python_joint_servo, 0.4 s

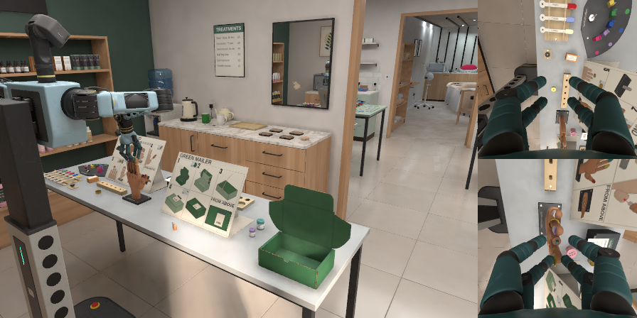R joints 89 23 -107 113 -107 72 -88, 388 -9 1039, 15 6 -99, 99 4 16, 31, tips 19 -24 131, 19 24 131, -19 13 133, -19 -12 133. L joints 65 104 -68 123 -87 85 23, 336 429 1130, 0 0 -100, 100 4 0, 32, tips 19 24 131, 19 -24 131, -19 -24 131, -19 24 131. Torso joints 863. Base. Camera -560 -1363 1515, 77 57 -30, 59 -81 -1
right.servo_j([1.559, 0.396, -1.860, 1.981, -1.867, 1.256, -1.540])
right.gripper.move(0.031)
right.move_thumb(0.019, -0.024, 0.131)
right.move_index(0.019, 0.024, 0.131)
right.move_middle(-0.019, 0.013, 0.133)
right.move_ring(-0.019, -0.012, 0.133)
left.servo_j([1.131, 1.808, -1.183, 2.155, -1.514, 1.480, 0.409])
left.gripper.move(0.032)
left.move_thumb(0.019, 0.024, 0.131)
left.move_index(0.019, -0.024, 0.131)
left.move_middle(-0.019, -0.024, 0.131)
left.move_ring(-0.019, 0.024, 0.131)
torso.move(0.863)
base.move(0.000, 0.000, 0.000)

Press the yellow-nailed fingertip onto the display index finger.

right.servo_j([1.544, 0.395, -1.875, 1.973, -1.891, 1.239, -1.536])
right.gripper.move(0.032)
right.move_middle(-0.019, 0.001, 0.129)
right.move_ring(-0.019, -0.001, 0.129)
left.servo_j([1.131, 1.807, -1.183, 2.154, -1.514, 1.480, 0.409])
left.move_index(0.019, -0.025, 0.131)
left.move_ring(-0.019, 0.025, 0.132)
